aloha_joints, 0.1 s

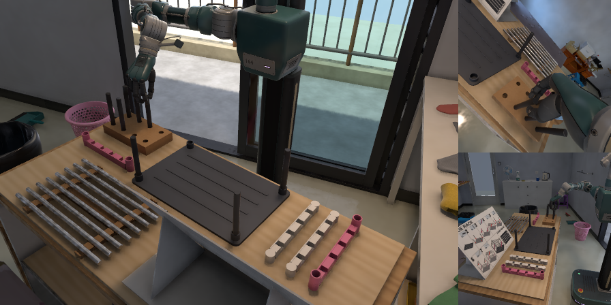R joints 94 75 -87 133 70 -68 47, 450 -191 937, -1 0 -100, 97 26 -1, 18, tips 15 29 124, 24 60 126, 6 63 126, -10 40 66, -22 39 59. Torso joints 598. Base. Camera 1198 722 1536, -65 -49 -58, -61 79 2
[1.641, 1.305, -1.515, 2.314, 1.216, -1.194, 0.817, 0.19, 0.015, 0.029, 0.124, 0.024, 0.060, 0.126, 0.006, 0.063, 0.126, -0.010, 0.040, 0.066, -0.022, 0.039, 0.059, 0.598, 0.000, 0.000, 0.000]

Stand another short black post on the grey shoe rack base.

[1.634, 1.308, -1.518, 2.316, 1.206, -1.187, 0.819, 0.09, 0.015, 0.033, 0.124, 0.024, 0.053, 0.125, 0.006, 0.057, 0.126, -0.010, 0.040, 0.066, -0.021, 0.040, 0.059, 0.598, 0.000, 0.000, 0.000]
